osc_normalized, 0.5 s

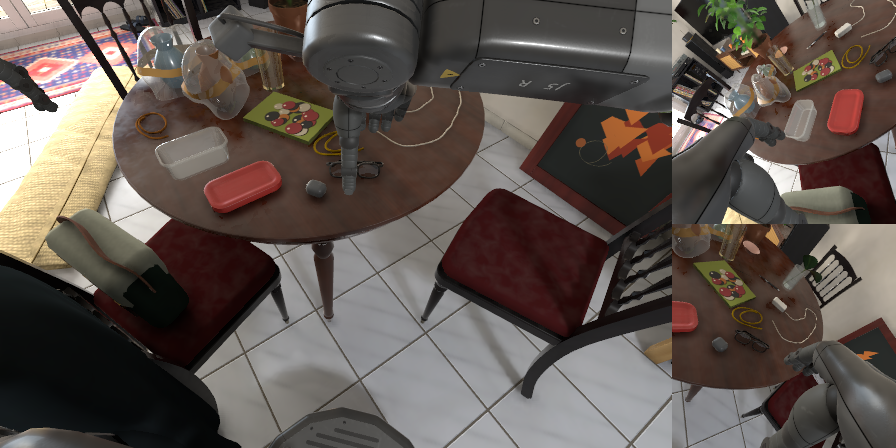R 431 68 1045, 0 0 -100, 100 0 0, 96, tips 15 -12 123, 21 106 124, 4 106 125, -13 107 122, -28 104 102. L 350 493 1074, 0 0 -100, -100 0 0, 96, tips 15 12 123, 24 -105 124, 6 -106 125, -10 -40 68, -21 -39 60. Camera 109 20 1324, 58 14 -80, 22 -98 -2

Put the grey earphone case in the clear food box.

[0.000, 0.000, 0.000, 0.000, 0.000, 0.000, -1.00, 0.000, 0.000, 0.000, 0.000, 0.000, 0.000, 0.000, 0.000, 0.000, 0.000, 0.000, 0.000, 0.000, 0.000, 0.000, 0.053, -0.052, 0.002, 0.001, -0.012, -0.031, -1.00, 0.000, 0.000, 0.000, 0.000, 0.000, 0.000, 0.000, 0.000, 0.000, 0.000, 0.000, 0.000, 0.000, 0.000, 0.000]
